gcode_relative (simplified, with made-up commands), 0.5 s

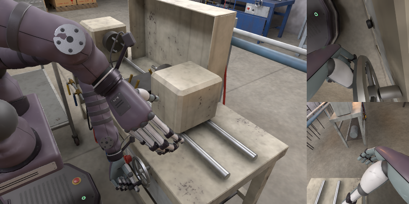R 418 -467 972, 73 4 -68, -19 -95 -25, 114, tips 15 -24 137, 21 109 141, 4 109 141, -13 110 136, -28 111 118. L 395 -318 512, 17 -89 -41, 24 -37 90, 0, tips 15 -36 139, 22 -43 138, 7 -35 77, -9 -33 68, -22 -32 61. Camera 176 -791 1301, 44 69 -57, 84 -54 0

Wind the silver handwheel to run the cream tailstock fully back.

T2 G91 G1 X0.6 Y-11.1 Z-1.5 A0.0 B0.0 C0.0 S0.1
T2 M100 (thumb) 1.0 -10.4 -7.4
T2 M100 (index) 2.5 9.1 -8.0
T2 M100 (middle) 0.0 -0.7 -5.6
T2 M100 (ring) 0.0 -1.5 -5.3
T2 M100 (little) 0.0 -1.6 -4.9
